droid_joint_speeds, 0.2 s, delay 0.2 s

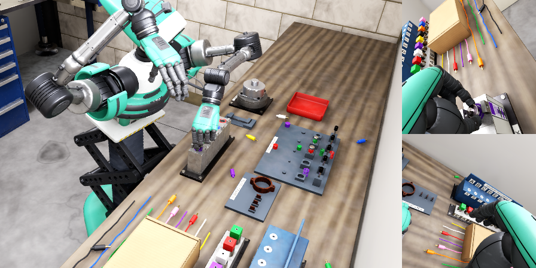R joints 153 58 -80 99 -80 109 -138, 430 -253 1239, 0 0 -100, 100 0 0, 96, tips 15 -12 123, 21 106 124, 4 106 125, -13 107 122, -28 104 102. L joints 127 19 -93 99 103 -56 14, 455 -127 990, 0 2 -100, -37 93 2, 7, tips 15 -30 124, 16 -60 126, 7 -45 63, -10 -43 56, -22 -42 51. Torso joints 152. Base. Camera 1051 -952 1744, -48 67 -57, 78 62 7

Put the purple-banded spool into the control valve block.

[0.00, 0.00, 0.00, 0.00, 0.00, 0.00, 0.00, 0.00, 0.000, 0.000, 0.000, 0.000, 0.000, 0.000, 0.000, 0.000, 0.000, 0.000, 0.000, 0.000, 0.000, 0.000, 0.000, 0.00, 0.00, 0.00, 0.00, -0.01, 0.00, 0.00, 0.90, -0.001, 0.018, 0.002, 0.000, -0.011, 0.003, 0.000, 0.000, 0.000, 0.000, 0.000, 0.000, 0.000, 0.000, 0.000, 0.000, 0.000, 0.000, 0.00]
